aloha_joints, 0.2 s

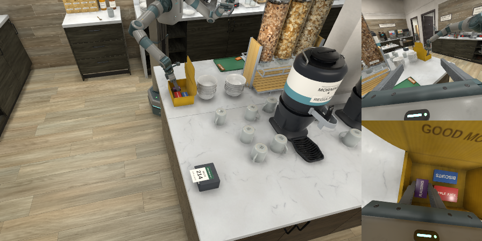R joints 29 88 -57 78 -65 51 -62, 462 -702 40, 26 22 -94, 63 -78 -1, 41. L joints 35 33 -11 116 -69 76 -35, 525 99 377, 0 -98 -18, -100 0 3, 128. Torso joints 825. Base. Camera 1125 -2006 1110, -31 64 -70, 90 44 0
[0.612, 0.584, -0.192, 2.019, -1.197, 1.319, -0.608, 1.00, 0.498, 1.538, -0.995, 1.370, -1.141, 0.884, -1.079, 0.32, 0.825, 0.000, 0.000, 0.000]

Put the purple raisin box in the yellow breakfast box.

[0.611, 0.585, -0.192, 2.020, -1.196, 1.319, -0.609, 1.00, 0.484, 1.516, -1.002, 1.352, -1.145, 0.859, -1.088, 0.31, 0.825, 0.000, 0.000, 0.000]
